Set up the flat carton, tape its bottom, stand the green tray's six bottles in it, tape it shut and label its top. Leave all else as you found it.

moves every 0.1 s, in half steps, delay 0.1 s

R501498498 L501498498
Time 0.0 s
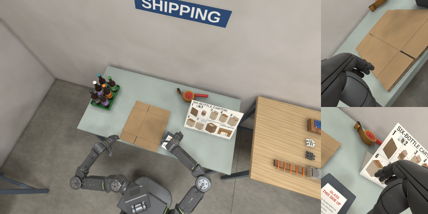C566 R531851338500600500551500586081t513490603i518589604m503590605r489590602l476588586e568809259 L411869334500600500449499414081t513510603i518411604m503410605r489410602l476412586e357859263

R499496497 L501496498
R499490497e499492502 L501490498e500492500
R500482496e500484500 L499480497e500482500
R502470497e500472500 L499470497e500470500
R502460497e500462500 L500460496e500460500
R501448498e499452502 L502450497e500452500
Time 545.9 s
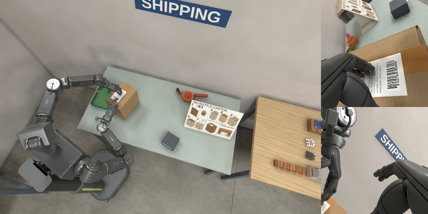C566 R418818396537555575524416549081t513491603i520588605m505589605r491534555l482533549e439845296 L408839430489599502401489507081t512511603i518412605m503412605r489410602l476412586e320780411

L464504451e465484500
L465504453
R499500497 L469504458
L470504468m501503501
L470496484
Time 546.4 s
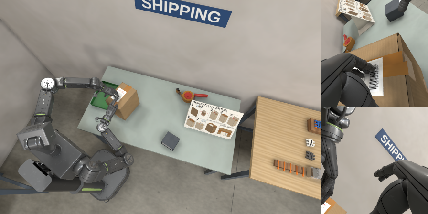C566 R418818396537555575524416549081t512489603i520588605m505589605r491534555l482533549e439845296 L402839421489599501401489507081t512511603i518412605m504409605r489410602l476412586e313777411

L467492501m501504502
L468496511
L472502516m500503501
L480506514m499501500
L486506515
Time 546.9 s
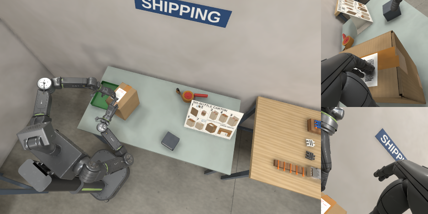C566 R418818396537555575524416549081t512489603i520588605m505589605r491534555l482533549e439845296 L397838421488599501401488507081t512511603i518412605m505412606r489410602l476412586e308777410

L501506522
L514504532m498502500
L526504539
L531504542
L533504543m498499500
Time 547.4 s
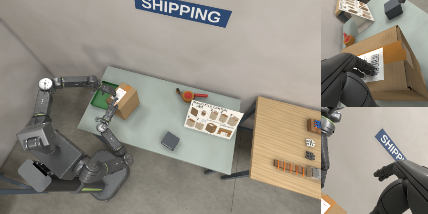C566 R418818396537555575524416549081t512489603i520588605m505589605r491534555l482533549e439845296 L397839426489599500401489507081t512511603i518412605m504412605r489410602l476412586e309778410

L533504543
L533504543
L534502541m498497500
L531496537
L525488532m498496500
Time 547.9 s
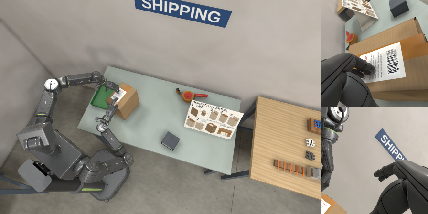C566 R418818396537555575524416549081t512489603i520588605m505589605r491534555l482533549e439845296 L404839435488599500401488507081t512511603i518412605m503412605r489410602l476412586e318780411

L518480520
L510474511
L504476500m501501500
hold
hold
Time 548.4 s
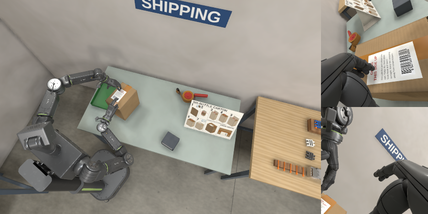C566 R418818396537555575524416549081t512489603i520588605m505589605r491534555l482533549e439845296 L406835439488599500401488507081t512511603i518412605m502409605r489410602l476412586e323779410

hold
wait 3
L498498499
R499498497
R499498497 L498498499
hold
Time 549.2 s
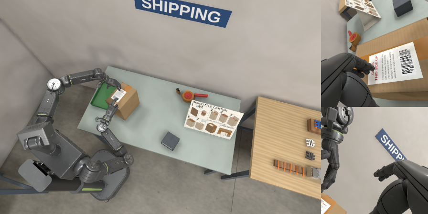C566 R418818396537555575524416549081t512489603i520588605m505589605r491534555l482533549e439845296 L406835439488599501401488507081t512511603i518412605m503410605r489410602l476412586e323779410

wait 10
L490484501
L480466506
L467438513
L455418517
L445402521
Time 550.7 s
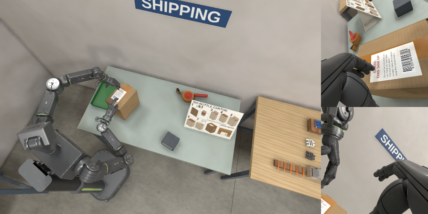C566 R418818396537555575524416549081t512489603i520588605m505589605r491534555l482533549e439845296 L405833440488599501401488507081t512511603i518412605m503410605r489410602l476412586e320778410

L444400523
L451410519
L460426516
L474452508
hold
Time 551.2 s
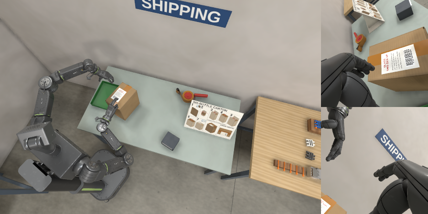C566 R418818396537555575524416549081t512489603i520588605m505589605r491534555l482533549e439845296 L394814444488599501401488507081t512511603i518412605m503410605r489410602l476412586e313771410

hold
hold
hold
hold
hold
